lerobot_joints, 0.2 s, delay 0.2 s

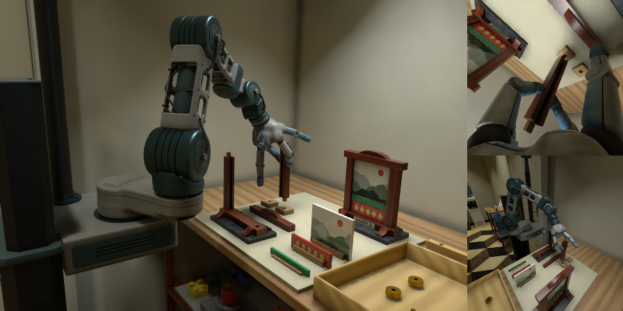R joints 64 -100 13 114 24 23 -65, 576 16 191, 58 -4 -82, 7 100 0, 17, tips 0 -17 156, 108 0 150, 0 20 157, -107 0 151. Torso joints 586. Camera -208 -904 482, 53 82 -22, 84 -54 1
{"j1.pos": 63.9, "j2.pos": -100.1, "j3.pos": 13.2, "j4.pos": 113.7, "j5.pos": 23.9, "j6.pos": 22.9, "j7.pos": -65.2, "grip.pos": 11, "thumb_x.pos": 0.0, "thumb_y.pos": -16.7, "thumb_z.pos": 156.5, "index_x.pos": 108.4, "index_y.pos": 0.0, "index_z.pos": 150.5, "middle_x.pos": 0.0, "middle_y.pos": 19.5, "middle_z.pos": 157.0, "ring_x.pos": -107.4, "ring_y.pos": 0.0, "ring_z.pos": 150.8, "t1.pos": 585.5}

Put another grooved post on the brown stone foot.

{"j1.pos": 61.4, "j2.pos": -106.1, "j3.pos": 11.1, "j4.pos": 116.2, "j5.pos": 39.9, "j6.pos": 32.2, "j7.pos": -47.9, "grip.pos": 2, "thumb_x.pos": 0.0, "thumb_y.pos": 5.4, "thumb_z.pos": 143.1, "index_x.pos": 102.3, "index_y.pos": 0.0, "index_z.pos": 153.7, "middle_x.pos": 0.0, "middle_y.pos": -14.3, "middle_z.pos": 134.1, "ring_x.pos": -98.3, "ring_y.pos": 0.0, "ring_z.pos": 155.5, "t1.pos": 585.5}
